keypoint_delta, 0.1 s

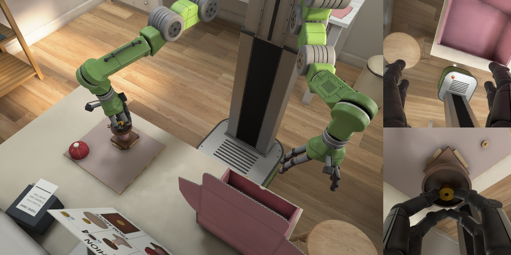R -255 860 724, 22 97 6, -25 0 97, 18, tips 18 -17 146, 18 17 146, -18 6 142, -18 -6 142. L 332 759 440, -14 99 -7, -94 -11 32, 126, tips 18 74 147, 18 -74 147, -18 -74 147, -18 74 147. Base. Camera 974, 0 78 63, 100 1 0

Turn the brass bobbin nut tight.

R500500500502501497498500505t500499500i500501500m500501500r500499500 L500500500 B500500500
